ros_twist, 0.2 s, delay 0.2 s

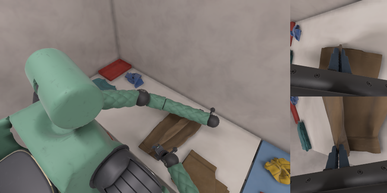R 422 -79 84, 24 74 -64, 0 -65 -76, 5. L 846 -153 111, 40 66 -63, 1 -70 -72, 3. Base. Camera 17 -349 1124, 51 45 -73, 66 -75 0

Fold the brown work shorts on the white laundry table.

right_twist: {linear: {x: 0.003, y: -0.011, z: -0.081}, angular: {x: 0.00, y: 0.00, z: 0.00}}
right_gripper: {position: 0.000}
left_twist: {linear: {x: 0.000, y: -0.023, z: -0.114}, angular: {x: 0.03, y: 0.00, z: 0.00}}
left_gripper: {position: 0.001}
cmd_vel: {linear: {x: 0.000, y: 0.000}, angular: {z: 0.00}}
